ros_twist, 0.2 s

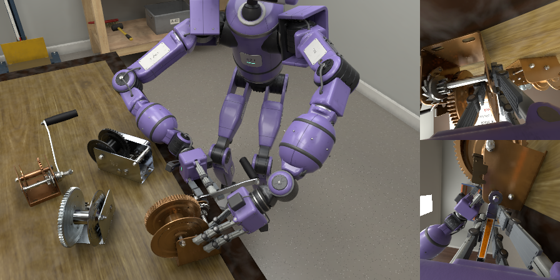R 700 39 77, 72 70 0, 0 -1 -100, 21. L 864 76 89, 51 -68 -53, 81 59 1, 19. Camera 1415 275 907, -73 -25 -64, -32 95 1

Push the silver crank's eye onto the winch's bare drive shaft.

right_twist: {linear: {x: 0.000, y: -0.002, z: -0.001}, angular: {x: 0.00, y: 0.00, z: 0.00}}
right_gripper: {position: 0.000}
left_twist: {linear: {x: 0.000, y: 0.000, z: 0.000}, angular: {x: 0.00, y: 0.00, z: 0.00}}
left_gripper: {position: 0.000}
